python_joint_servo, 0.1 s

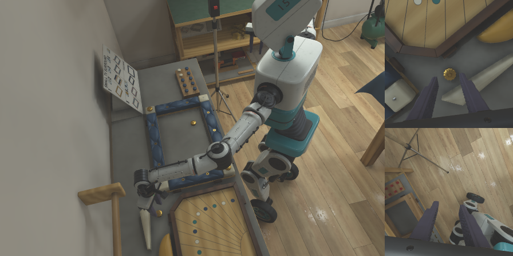R joints 90 75 -72 129 -79 104 134, 332 -307 178, 0 0 -100, -98 -19 -1, 44. L joints 107 89 -116 48 97 -84 154, 281 763 59, -1 -1 -100, -28 96 -1, 46. Torso joints 349. Base. Camera -253 1059 1242, 42 -49 -76, -83 -55 -10
right.servo_j([1.566, 1.306, -1.249, 2.247, -1.371, 1.811, 2.346])
right.gripper.move(0.044)
left.servo_j([1.862, 1.554, -2.030, 0.832, 1.687, -1.463, 2.690])
left.gripper.move(0.046)
torso.move(0.349)
base.move(0.000, 0.000, 0.000)

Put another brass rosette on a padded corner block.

left.servo_j([1.829, 1.549, -2.048, 0.830, 1.720, -1.418, 2.682])
left.gripper.move(0.045)
